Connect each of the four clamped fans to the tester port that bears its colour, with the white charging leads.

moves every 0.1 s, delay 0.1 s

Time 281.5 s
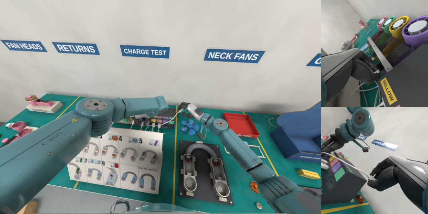C546 R531620364448564556456423547012t516534624i521561625m504560625e591602261 L471637352495600499599504490006t512464623i520444625m505443626e451561304 E500546

L502499507501497499500m500518491e507506497
Li498525487m498519490e505503498
hold
Lm502518491
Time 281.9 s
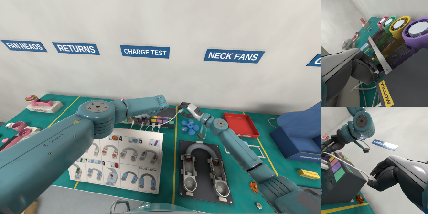C546 R531621364448564556456423547012t516534624i521561625m504560625e591602261 L471637353496600499600504493006t511464623i521445625m505442626e452563303 E500546

hold
L502500505t513461478m499519489
Lm495521488
hold
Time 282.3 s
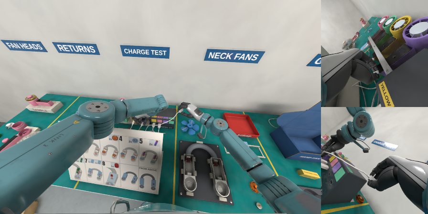C546 R531621364448564556456423547012t516534624i521561625m504560625e591602261 L471637353496600499600504493006t510464623i521445625m504442626e453563303 E500546

Ri499490496m500495498 L502500504501500500500t516461478m501519490
L501500504
hold
hold
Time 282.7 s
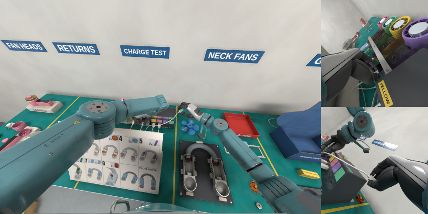C546 R531621364448564556456423547012t515534624i521560624m503560625e591602261 L471637353496600499600504493006t511464623i521445625m503443626e453563303 E500546

Lm502517491
hold
hold
Lt514459477m505514492
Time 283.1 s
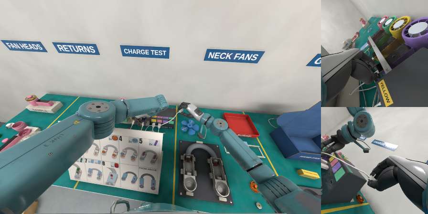C546 R531620364448564556456423547012t515534624i521560624m503560625e591602261 L471637353496600499600504493006t512465624i521445625m500444626e453563303 E500546

hold
hold
L500500505m502517491
hold
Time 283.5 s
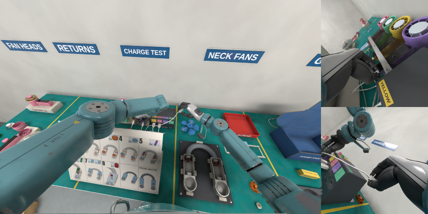C546 R531620364448564556456423547012t515534624i521560624m503560625e591602261 L471637353496600499600504493006t513465624i521445625m505443626e453563303 E500546

L500500507
L501500509502500501500
R500501501 L501500510503500501500t514460477m500518490
Lt508460478i498525486m500517491
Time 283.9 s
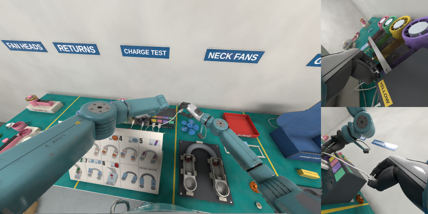C546 R531620365448564556456423547012t515534624i521560624m503560625e591602261 L471637354495600500600505493006t513465624i521445625m504443626e454563303 E500546

hold
hold
hold
hold
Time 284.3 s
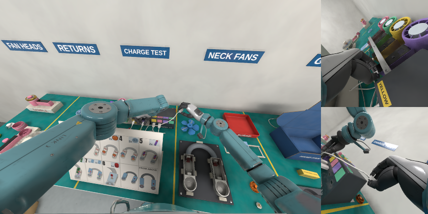C546 R531620364448564556456423547012t515534624i521560624m503560625e591602261 L471637354495600500600505494005t511464623i521445625m508443626e454564303 E500546

hold
L501499505t509463481i498523488m497516492
L500500502501502499500t508468485i499519490m497514493e492504501
L500500501500503499500t507472488i499517492m498512494e490505500
L499500499500503500500t506475490i499515493e492504500
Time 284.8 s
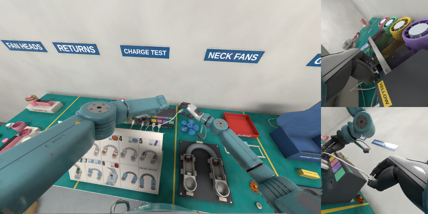C546 R531621364448564556456423547012t515534624i521560624m503560625e591602261 L471637353496600500600504493006t511465623i520445625m505443626e451565302 E500546

Lt505477491i499514494m500511495e495502500
Lt503478492i497512495m499510496
Lt503479492m499509496
Lt503479493
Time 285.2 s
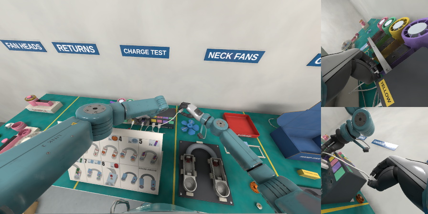C546 R531620364448564556456423547012t515534624i521560624m503560625e591602261 L471637353495600501599505491007t513466624i521445625m504443626e450565302 E500546

Lt502480493i499511496
Lt502485495i499508497m500506497
Lt501494498i500503499m500502499
Lt501500500i500499500m500499500
Lt500501500i500498500m500498500
